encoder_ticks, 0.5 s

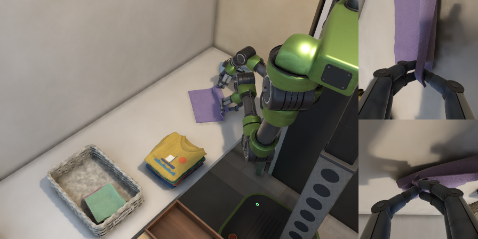R joints 9 2 101 -2 -64 -130, 569 -237 892, 23 43 -87, -68 71 17, 0, tips 0 -7 141, 12 8 144, -12 8 144. L joints -49 7 97 7 -93 86, 441 -100 892, 55 19 -82, -60 -58 -54, 0, tips 0 5 141, 12 -7 144, -12 -6 144. Torso joints 687. Base. Camera -140 978 2050, 44 -54 -72, -77 -64 1
2150,2070,3203,2025,1314,569,0,0,-7,141,12,8,144,-12,8,144,1492,2132,3155,2132,987,3023,0,0,5,141,12,-7,144,-12,-6,144,687,0,0,2048

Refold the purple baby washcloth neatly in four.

2204,2008,3211,2047,1395,510,0,0,15,128,12,-10,135,-12,-11,135,1405,2154,3063,2073,1031,3108,0,0,-16,128,12,11,135,-12,10,135,687,0,0,2048
